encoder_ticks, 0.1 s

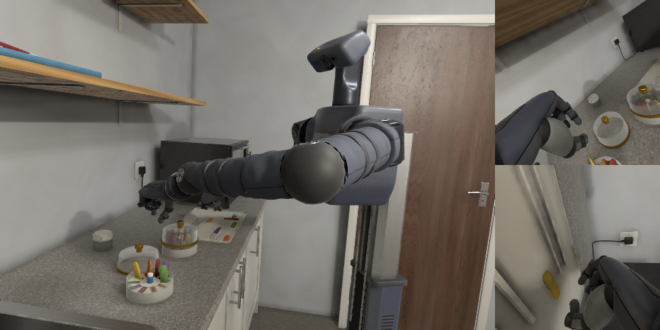R joints -20 39 13 113 -6 -68 12, 393 -559 48, -12 -64 -76, 97 -22 4, 16, tips 18 25 107, 17 68 108, 6 44 74, -10 40 66, -21 39 60. L joints 82 46 -97 104 66 -18 26, 574 40 205, 18 -40 -90, -63 66 -42, 8, tips 15 -31 124, 15 -63 126, 7 -44 74, -9 -40 66, -22 -40 59. Torso joints 839. Base. Camera 491 898 463, -17 -98 -13, -98 17 5
1819,2493,2197,3337,1978,1273,2183,16,18,25,107,17,68,108,6,44,74,-10,40,66,-21,39,60,2981,2568,950,3231,2795,1845,2346,8,15,-31,124,15,-63,126,7,-44,74,-9,-40,66,-22,-40,59,839,0,0,2048

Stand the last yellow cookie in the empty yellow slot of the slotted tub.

1835,2482,2182,3329,1940,1252,2193,16,18,25,107,17,68,108,6,44,73,-10,40,66,-21,39,60,3015,2564,913,3198,3115,1876,2012,8,15,-30,125,15,-63,126,7,-44,74,-9,-40,66,-21,-39,58,840,0,0,2048
